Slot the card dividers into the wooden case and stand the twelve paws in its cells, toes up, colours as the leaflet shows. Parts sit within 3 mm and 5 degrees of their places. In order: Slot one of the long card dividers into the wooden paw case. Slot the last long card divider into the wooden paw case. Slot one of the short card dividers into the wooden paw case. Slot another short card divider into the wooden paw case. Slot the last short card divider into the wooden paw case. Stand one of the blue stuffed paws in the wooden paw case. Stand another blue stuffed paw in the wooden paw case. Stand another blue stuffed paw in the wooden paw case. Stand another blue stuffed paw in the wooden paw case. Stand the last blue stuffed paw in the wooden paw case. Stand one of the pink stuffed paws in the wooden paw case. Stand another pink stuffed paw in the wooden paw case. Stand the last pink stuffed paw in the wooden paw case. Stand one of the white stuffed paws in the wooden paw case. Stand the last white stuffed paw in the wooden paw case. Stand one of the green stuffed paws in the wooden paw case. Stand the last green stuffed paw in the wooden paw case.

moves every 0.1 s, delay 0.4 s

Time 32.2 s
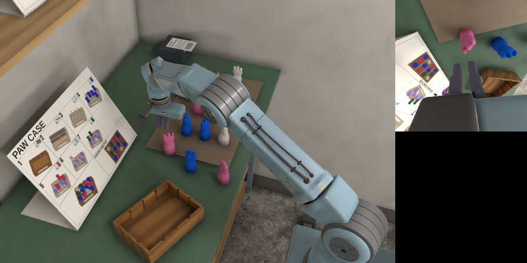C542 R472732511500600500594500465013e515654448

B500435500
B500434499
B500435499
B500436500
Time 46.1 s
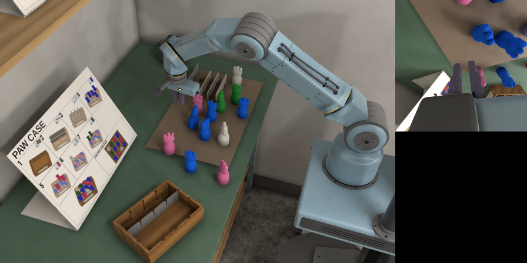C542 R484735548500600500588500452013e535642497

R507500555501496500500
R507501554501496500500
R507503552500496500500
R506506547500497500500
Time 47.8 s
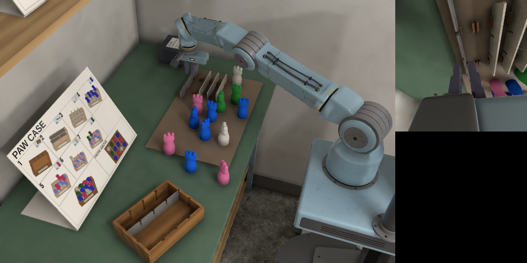C542 R493748607501600500594500465013e542682543

R502515500
R502508500
R502502499
hold
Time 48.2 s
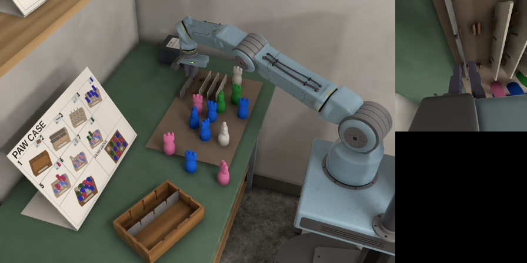C542 R493752607500600499594500465013e542684544

hold
R500500500500500500487
hold
hold
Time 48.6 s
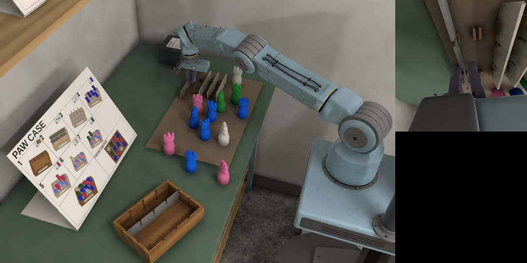C542 R494757606500600499594500465013e542685544

hold
R500500500
hold
hold
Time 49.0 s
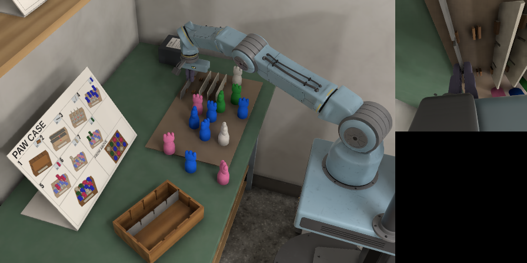C542 R494756606500600499594500465003e542685544

R500493500
R500484500
R500470498
R500459495
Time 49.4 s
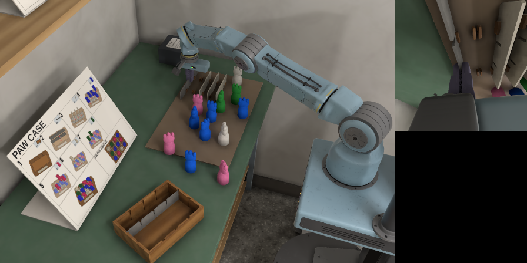C542 R494757606500600499594500465002e542685544

R499454485500501500500
R498455473500502499500
R497466461500503499500
R496478452500503500500
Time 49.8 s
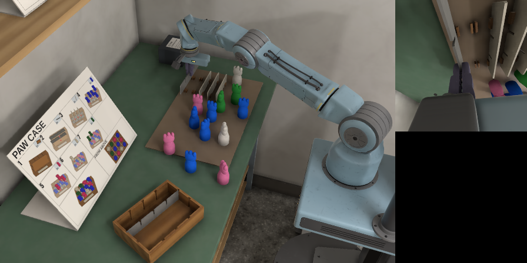C542 R494750606499600499594500465002e542680543

R496489446499503500500
R496496445499504499500
R495500445500504499500
R495500444500504500500
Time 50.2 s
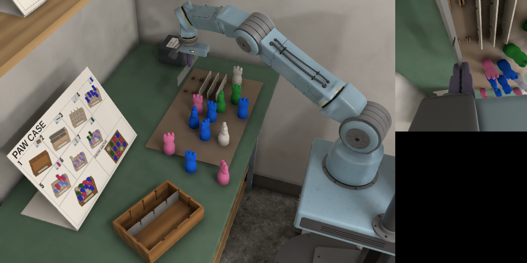C542 R492731592500600499593500462002e542661533

R496499444500504500500
R496500445500504500500
R495500445500504500500
R495500443500503500500
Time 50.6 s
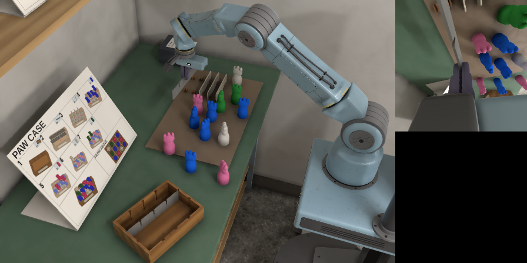C542 R490729571500600499591500458002e540646515

R495500443499503500500
R496500444499504499500
R496500446500504499500
R495500444500504500500
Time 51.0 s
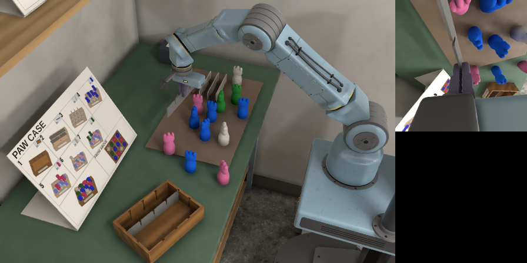C542 R487729544499600500587500452002e540637498

R495499444500504500500
R496500443500504500500
R496501444500503500500
R496500445499503500500
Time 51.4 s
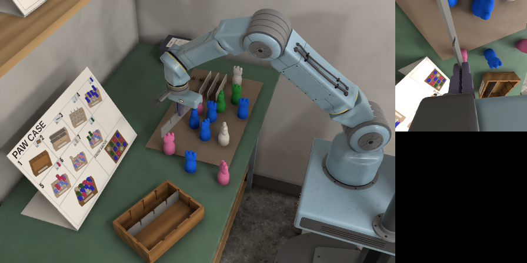C542 R485729519500600499585500447002e541632482

R496499445499504500500
R495500444500504500500
R495500444500504500500
R496500444500504500500
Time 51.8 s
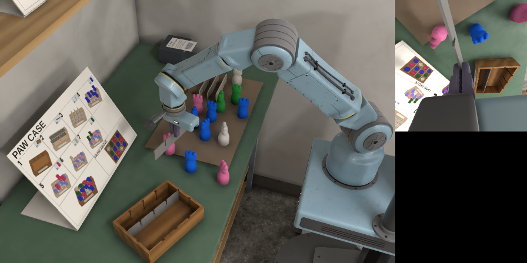C542 R482729495500600500582500442002e543630467

R496500444500504500500
R495501445500503500500
R495503445500503500500
R496507447500504500500
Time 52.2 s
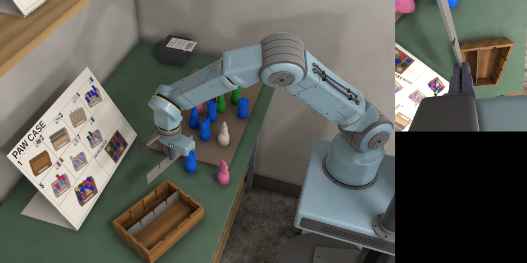C542 R480729470500600499577500437002e545631453

R497519458
R498529472499501500500
R498527485499501500500
R499519495
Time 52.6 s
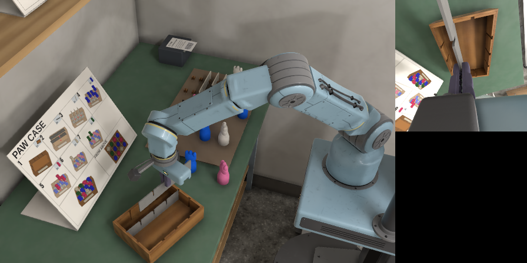C542 R477729446500600500574500433002e547635440

R500510500
hold
hold
hold
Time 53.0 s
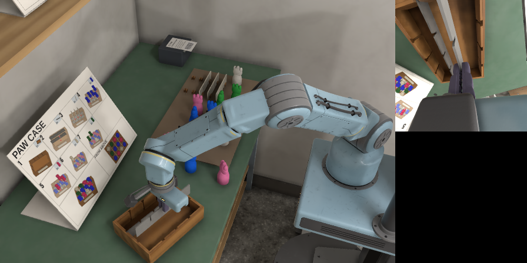C542 R476740435500600499572499431002e545643432

R500501500
R500503500500500501500
R500505500
R500506499
R500506500501500500500
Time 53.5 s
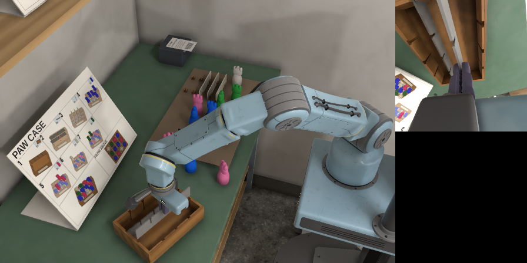C542 R476742436500600499572499431002e544644432

R500505500
R500505500
R500506500
R500506500
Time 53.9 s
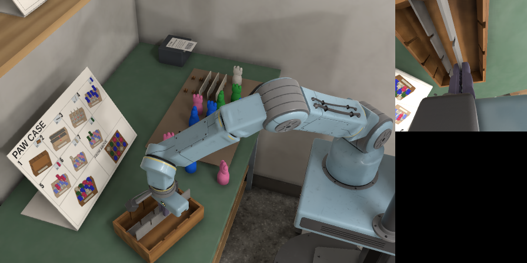C542 R476744435499600499572500431002e543645431

R500506500
R500506500
R500506500
R500505500
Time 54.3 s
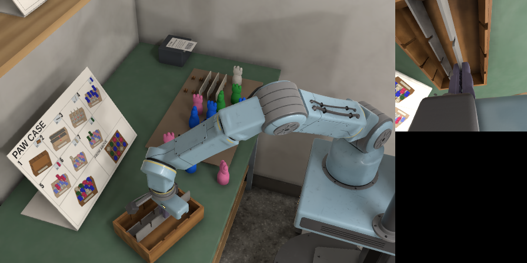C542 R476746436499600500572500431002e543646431

R500505500
R500505500
R500506500
R500506500
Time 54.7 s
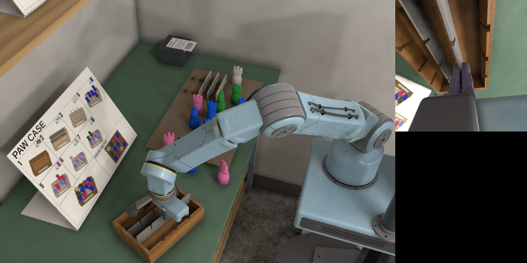C542 R476749435499600500572500431002e542648430

R500506500
R500505500
R500505500
R500506500
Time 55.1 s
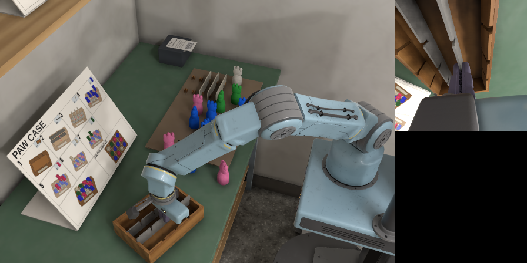C542 R476751435499600500572500431002e541649430

R500506500
R500505500
R500504500
hold
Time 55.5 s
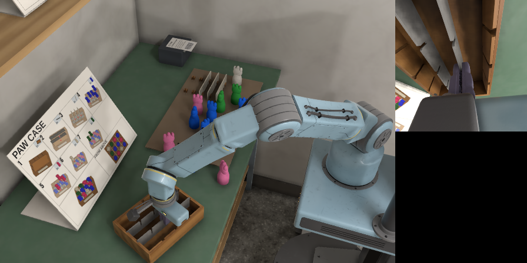C542 R476754436499600500572500431002e540650430

hold
R500502500500500500510
R500502500500500500507
hold
